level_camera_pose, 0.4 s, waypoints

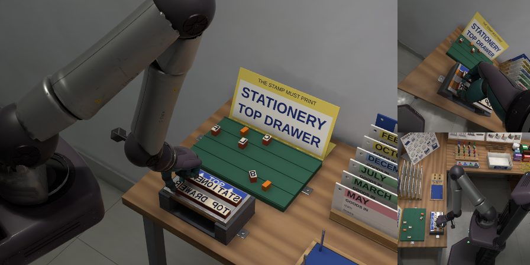R -75 1018 957, 0 100 0, 60 0 80, 8, tips 15 30 124, 15 61 126, 7 45 63, -10 42 56, -22 42 51. Base. Camera 1087, -2 67 74, 100 3 0
R481755489500600500560500580008t500500500i500500500m500500500r500500500l500500500 B500500500

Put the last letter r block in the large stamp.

R482756489500600500560500580000t502518495i503483494r500499500
